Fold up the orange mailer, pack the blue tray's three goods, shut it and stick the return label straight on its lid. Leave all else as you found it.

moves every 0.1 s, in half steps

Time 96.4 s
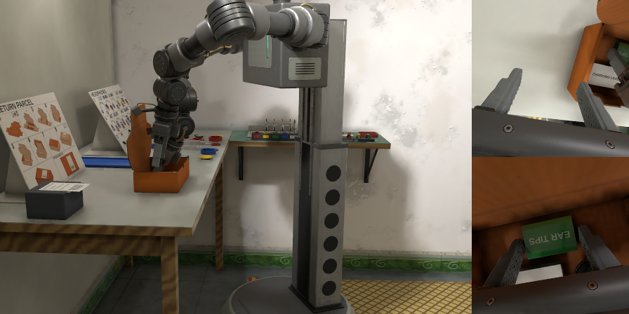C514 R432620659454588504507500600070e451523701 L444593613480597512506489599071e500495568

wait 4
R501502498
hold
R501502498 L503502499
hold
hold
R506450499
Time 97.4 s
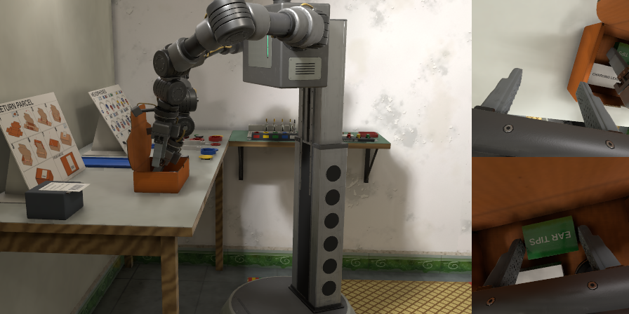C514 R432620659454588504507500600070e451523701 L444593613480597512506489599071e500495568

R513398499498500499500
R518370502488498492500e444390537 L503500499
R525374512479498481534e429370566 L506500502500500500534
R540386537472496474500e423364597 L516504516504502498500
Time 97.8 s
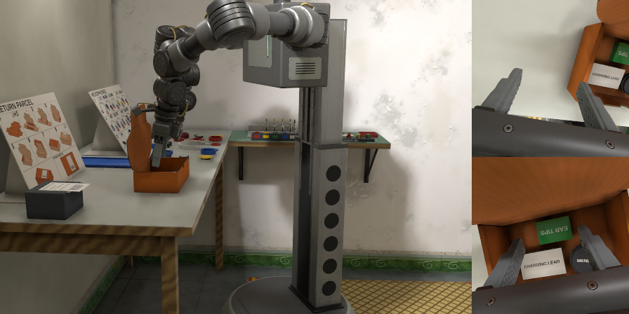C514 R434601659456590499507505600070e442504706 L444593613480597512506489599071e500495569

R559402559468496472500e424388625 L529508532508502496500
R572412572467496471500 L535508541511502495500
R572416572468496469500 L538510540513502494500
R541414554478494476500 L538512540513502494500
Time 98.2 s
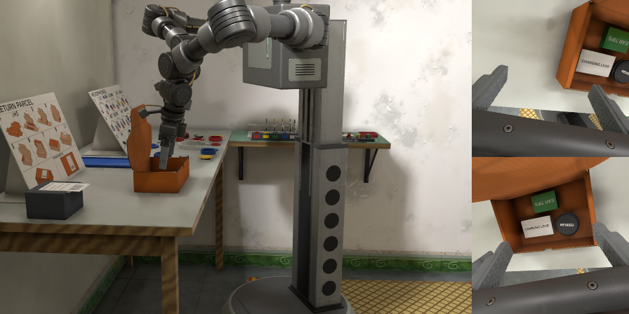C514 R447579673477594474507528596104e430486730 L450595620484597519507482598105e501497568

R504412534488494482500e468462628 L538516540513500494500
R475416519494496487500 L533520541513500494500
R457426517494496487500 L527526539513502494500
R437454515493496488500 L515534539513502494500
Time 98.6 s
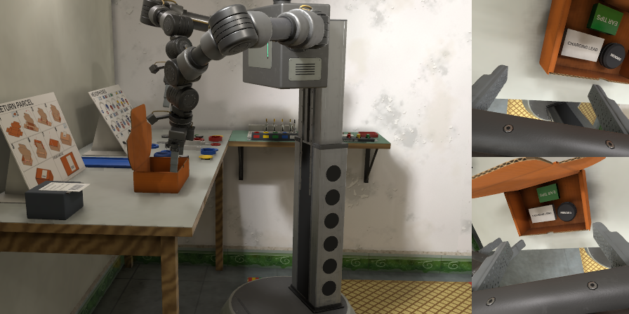C514 R443562678488594467507534594104e426478750 L456598629488595528507473596105e501502567

R416480514493496488500 L506540538513502494500
R407502510495496489500 L498546535513502494500
R412508506495496489500 L495546528513502494500
R444508501 L499540516
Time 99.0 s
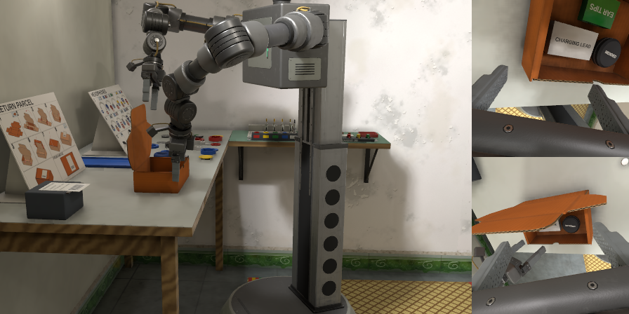C514 R425560681497593463507537593104e424482764 L456607636493593536507464593105e499510570

L502530504
L507524497
R507502497500500500500 L507522497
R506516499 L503516499
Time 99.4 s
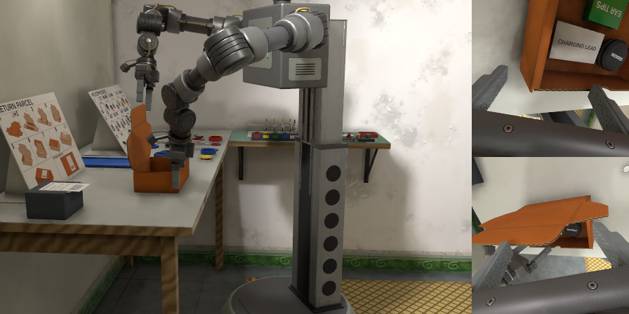C514 R422561681498593463507537592104e424483765 L456611637493592538507462592105e499514571

R508530498e497518508
R534530496e497514508
R561524495
R565532496
